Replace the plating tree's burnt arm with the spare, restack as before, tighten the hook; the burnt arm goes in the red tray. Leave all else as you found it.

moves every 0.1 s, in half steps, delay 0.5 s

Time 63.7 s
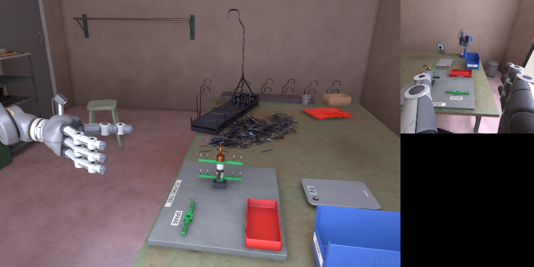C521 R446575434599511487486502401152t500408676i530590678m500590678r470590678e309503414

hold
R500496500
R500488500e500488500
R500478500e502474501
R500466500e502464501
R500458500e498460499
R500448500e492458497
R500450500e492458497
R498456499e496460499
R498460499e500460500
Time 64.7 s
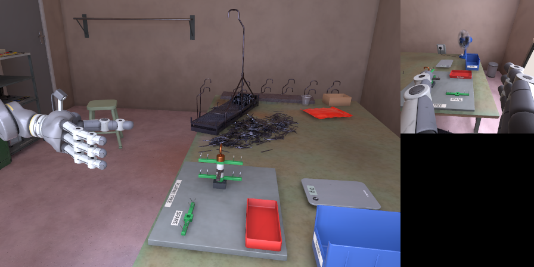C521 R446570434599511487486502401152t500408676i530590678m500590678r470590678e309498414

R500458500e500458500
R500458500e500458500
R500462500e502458501
R500462500e502460501
R501460498e500460500
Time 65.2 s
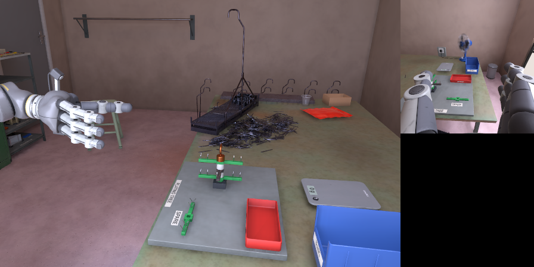C521 R446557434599511487486502401152t500408676i530590678m500590678r470590678e307487414

R500458500e498460499
R500460500e500460500
R500462500e502460501
R500462500e502460501
R500460500e500460500
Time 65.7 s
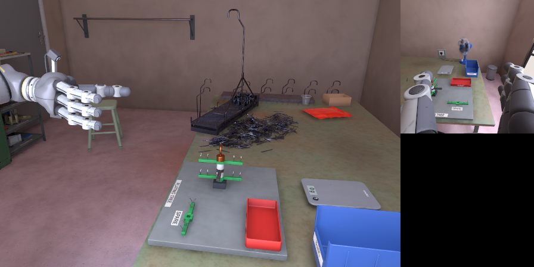C521 R446546434599511487486502401152t500408676i530590678m500590678r470590678e307476414

R500460500e500460500
R500462500e503460500
R500470500e509460502
R500482500e510470503
Re506486502
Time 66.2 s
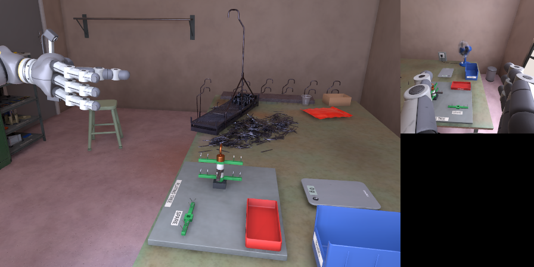C521 R446535434599511487486502401152t500408676i530590678m500590678r470590678e307465414

hold
hold
hold
hold
B501500501
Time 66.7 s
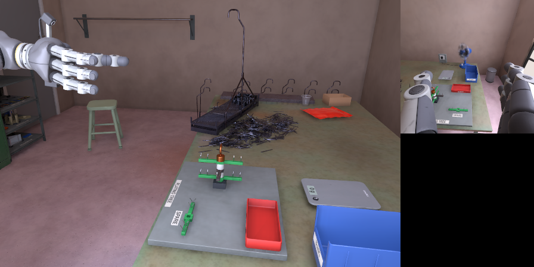C521 R446529434599511487486502401152t500408676i530590678m500590678r470590678e309456414

B506500508
B515500520
B525501534
B534501546
R502500501 B541502556
B547503565
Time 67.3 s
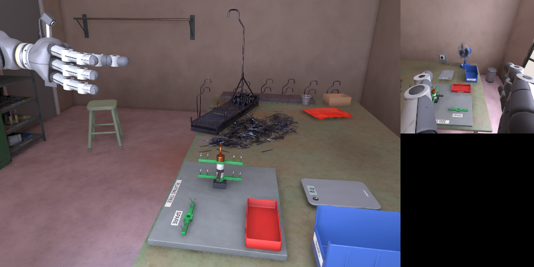C521 R446528435599510488487502401152t500408676i530590678m500590678r470590678e310457414

R500500503 B552503570
B555504572
B556504574
B554504572
B551503567
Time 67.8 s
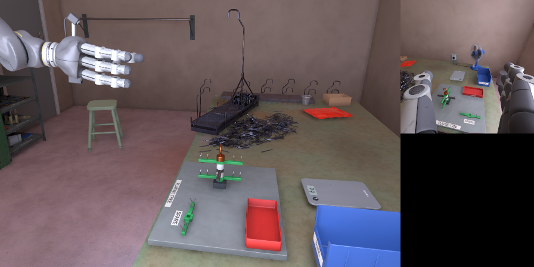C521 R460528457599510506506502400152t500408676i530590678m500590678r470590678e329457411

B546503561
B540502554
B532502542
B523501530
R500500497 B513501517
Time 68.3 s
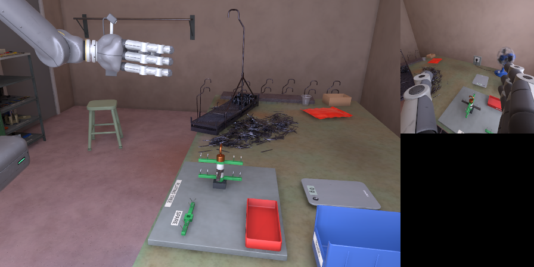C521 R473529492594511533533502406152t500408676i530590678m500590678r470590678e360457412

R501498496
hold
hold
hold
hold
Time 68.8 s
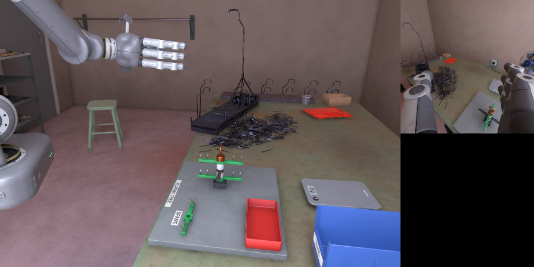C521 R476529512588511546546502411152t500408676i530590678m500590678r470590678e375457416

hold
B500500500
Ri500504498r500504498
Ri500515493r500515493
Ri500524487r500524487
Ri500527483r500527483
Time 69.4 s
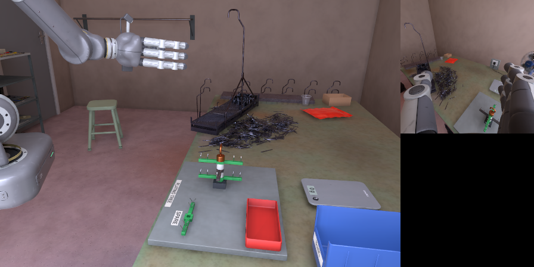C521 R476528511588511546546502411152t500408676i530590678m500590678r470590678e375457416

Ri500521485r500521485
hold
hold
hold
hold
hold
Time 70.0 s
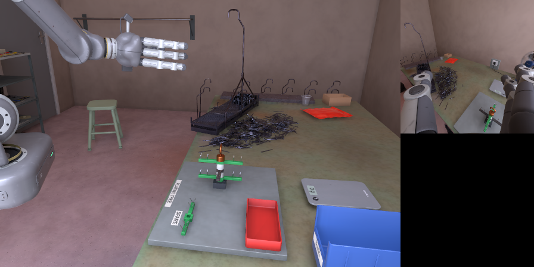C521 R476528511588511546546502411152t500407676i530620661m500590678r470620661e375457416

hold
Re511500493
hold
Re511500493
hold
Re509500495
hold
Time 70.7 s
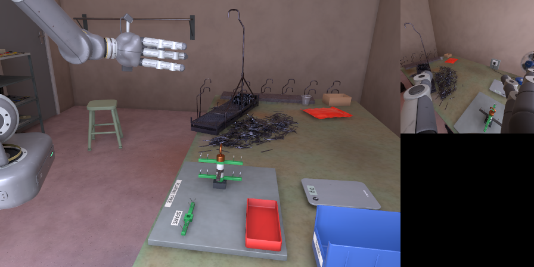C521 R476528511588511546546502411152t500407676i530625657m500590678r470625657e376457415

Re512500494
hold
Re511500493
hold
Re511500493
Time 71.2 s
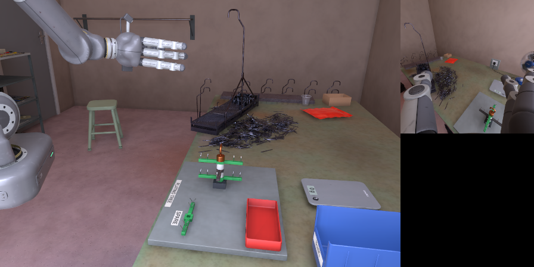C521 R476528511588511546546502411152t500407676i530625657m500590678r470625657e378457414

hold
Re512502494
hold
Re513502493
hold
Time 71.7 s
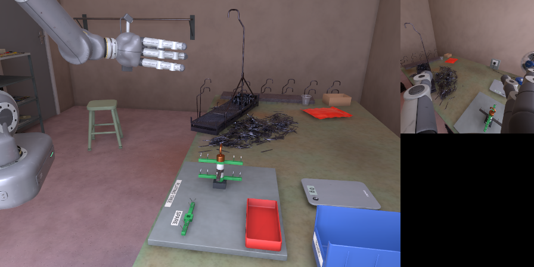C521 R476528511588511546546502411152t500407676i530625657m500590678r470625657e381457412

R500502500502500501500t500506500m500494500e515502491
R505506497503498505500t500512500m500488500e513502487
R509512495507496513500t500511500m500489500
R516516490511496521500t500510499m500490499
R520522488513496528500t500508499m500489499
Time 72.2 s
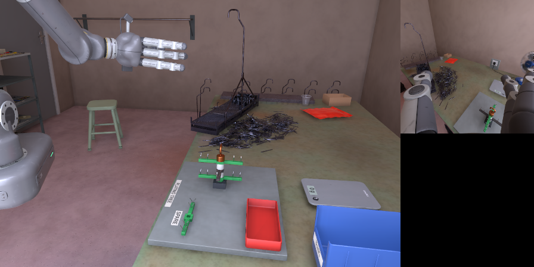C521 R476528511588510546546502411152t500407676i530625657m500590678r470625657e384457411

R525530484516494535500t500507500m500489500
R531536484518494542500t500506500m500488500e519508456
R536542480517496549500t500507500m500488500e523510462
R542548479517500556500t500507500m500488500e517506478
R544550476513504561500t500508499m500488500
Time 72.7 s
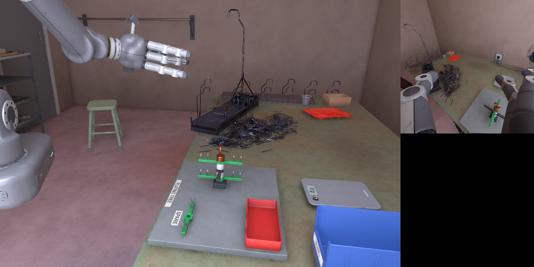C521 R479532510585520550547516413127t500423676i530625657m500573678r470625657e386458405

R543550478510506559500t500509499m500488500
R535540482504508549500t500509500m500488500
R528534487500510538500t500509500m500488500
R524532489498512534500t500510500m500488500
R526530490498512534500t500510500m500489500
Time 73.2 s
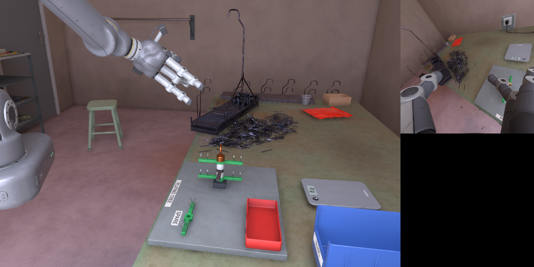C521 R489545504567548556531550419099t500432676i530625657m500555678r470625657e391459399

R530532488496516535500t500510500m500495500e487508640
R529532490493518535500t500512500m500496500e506518627
R531538486490522538500t500512500e526528615
R537544486488530544500t500512500m500498500e546540613
R541550484486538547500t500501500m500498500e567550606
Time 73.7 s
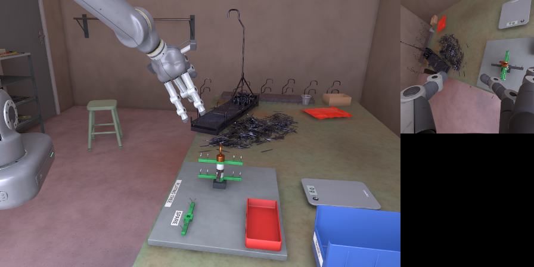C521 R497555500550570551502559419068t500445676i530625657m500537678r470625657e387457424

R542552482481542546500t500508498i500498502m500485496r500498502e577554589
R539548483481544541500t500505500i500500499m500499500r500500499e581556569
R535542484480544535500m500503501e575560559
R533538488481540528500i500502498r500502498e565564559
R527532491483534522500t500502500i500503497r500503497e552560551
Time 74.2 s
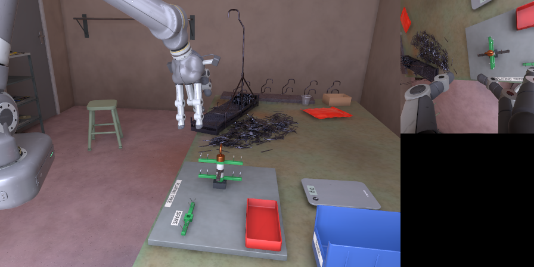C521 R506567496530590533460543419050t500460676i530625657m500533678r470625657e396466457

R519524492486530517500t500501500i500503497r500503497
R515518494489522511500i500505496r500505496
R511512496492516507500i500503497r500503497
R507508498495510503500i500505496r500505496
R505506497498506503500
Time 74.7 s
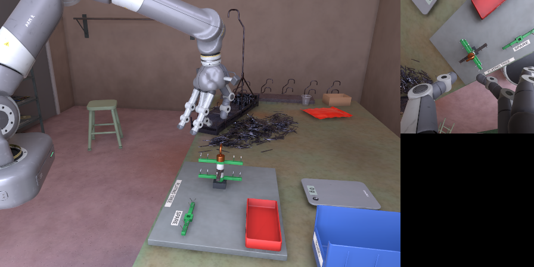C521 R515578491507599508422511438044t500464676i530621660m500532678r470621660e415483474

R504504498499504502500i500505496r500505496
R501502498499502502500
Ri500501499r500501499
hold
hold
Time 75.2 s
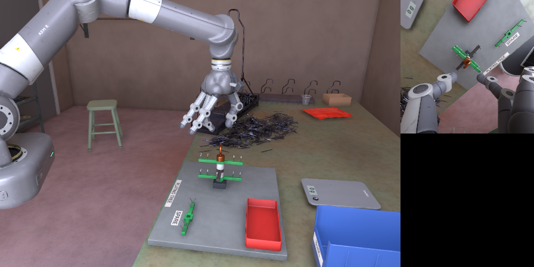C521 R518582490500600500413501451044t500465676i530623659m500532678r470623659e421490478

R500512500
R501526498
R502544497
R501558496
R498566499
R499564502
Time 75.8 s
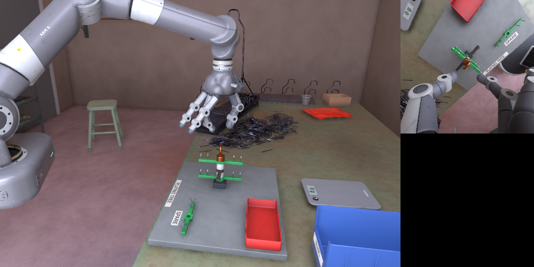C521 R518582490500600500413500451044t500465676i530625657m500532678r470625657e422491479

R500560500
R501552498t500504500m500495500
R500538500t500505500
R500522500t500505500m500494500
R498510499t500505500m500494500
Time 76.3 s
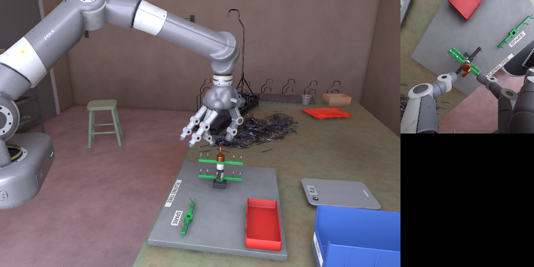C521 R518597489500600500413500451044t500465676i530624657m500532678r470624657e425497482

Rt500505500m500495500
Rt500505500m500494500
Rt500505500m500494500
Rt500505500m500494500
R501498498500496500500t500503499m500495498
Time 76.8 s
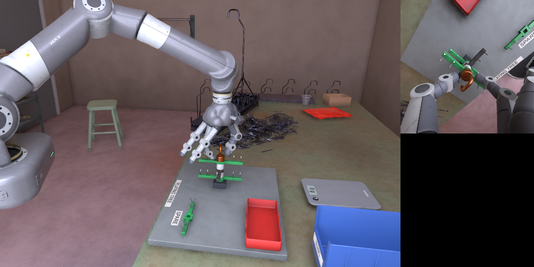C521 R518607489500600500413500451034t500469676i530624657m500527678r470624657e427501484

R501500498500474500500t500507497i500496504m500488495r500496504
R500500500500446500500t500512496i500493506m500481492r500493506
R500498500500418500500t500512495i500493506r500493506
R500498500500400500500t500513496i500492506m500481493r500492506
R500498500500392500500i500492506r500492506
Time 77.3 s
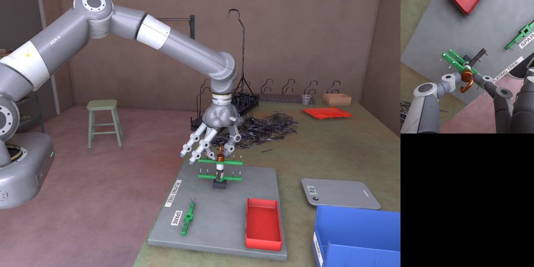C521 R518608489500600500413500451024t500474676i530624657m500521679r470624657e427500484

R500498500500390500500i500492506r500492506
R500498500502392501500i500492505r500492505
R500498500502392501500i500493505r500493505
R499498502500392500500
R499498502500392500500i500496502r500496502
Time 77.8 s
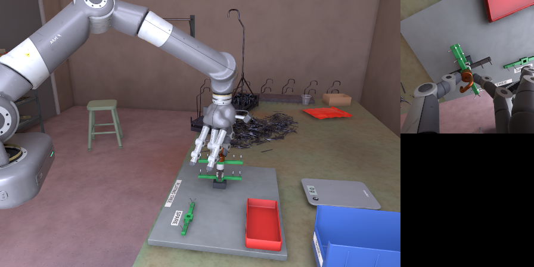C521 R518608489500600499474499403022t500475676i530614666m500520678r470614666e430495476

R499498502502392501500i500501499m500480492r500501499
R500500500502392501500
R499500502502392501500i500498501r500498501
R497498500500392500500
R497500500500392500500
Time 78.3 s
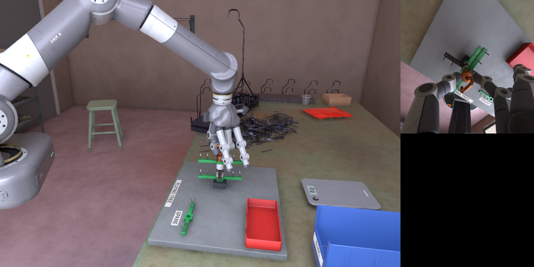C521 R518608489500600499563499422022t500475676i530606672m500521678r470606672e435490466

R497500500502392501500i500497502r500497502
R498500499500392503500
R498500499500392500500
R498500499500392500500i500500499r500500499
R498498499500392500500
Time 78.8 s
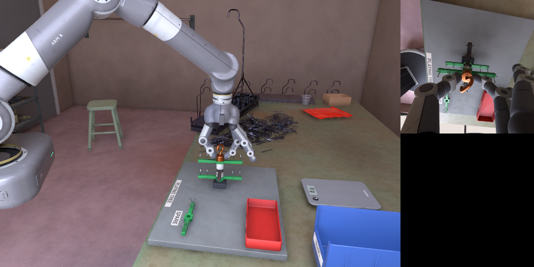C521 R518607489501600500599499514022t500475676i530603673m500520678r470603673e439488457

R500500500500392500500i500500499r500500499e512502479
R500500500500392500500i500496502r500496502
R500500500499392502500i500494503r500494503
R500500497499392502500
R498500499500392500500
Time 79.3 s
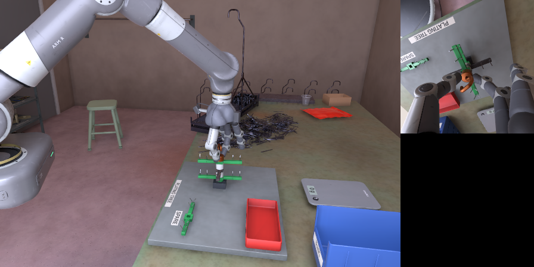C521 R518607489500600500538500593022t500475676i530600674m500520678r470601674e443488448

R500500500501392498500t500509497m500485495
R500500500500394500500t500503499i500501500m500495498r500501500
R500498500500400500500t500499500m500501500
R500500500500436500500t500498500m500502500
Rt500497500m500503500
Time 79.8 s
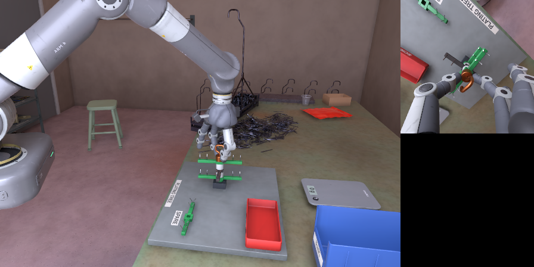C521 R518607489500600500440500580022t500475676i530596676m500520678r470596676e447489441

R500500500500498500500t500496500m500504500
R500500500500500500500t500493500i500513492m500507500r500513492
Rt500495500i500520487r500520487
Rt500498500i500520487r500520487
R500500500500504500500i500514490r500514490
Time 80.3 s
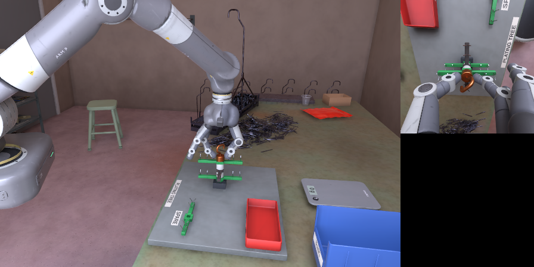C521 R518607489500600500401500512026t500473676i530597676m500523678r470597676e450490436

R500500500500526500500t500501500i500510492r500510492
R500498500500552500500
R500498500500580500500
R500500500500600500500i500502498r500502498
R500500500500606500500
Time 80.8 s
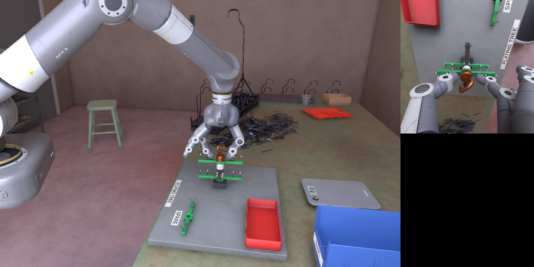C521 R518607489500600500401500513039t500467676i530616664m500530678r470616664e450490436

R500500500500608500500
R500498500500608500500
R500500500500608500500
R500500500500608500500
R498500499500608500500
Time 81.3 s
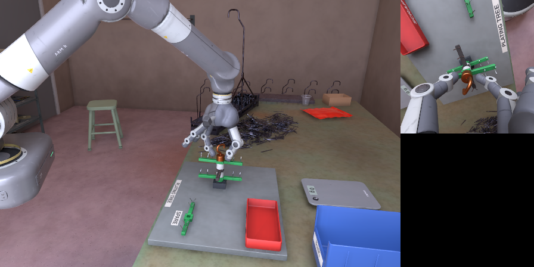C521 R518607489500600500431500572038t500468676i530624657m500530678r470624657e447489441

R500500500500608500500
R500500500500608500500
R500500500500608500500
R498500499500608500500e481502536
R498500499500608500500
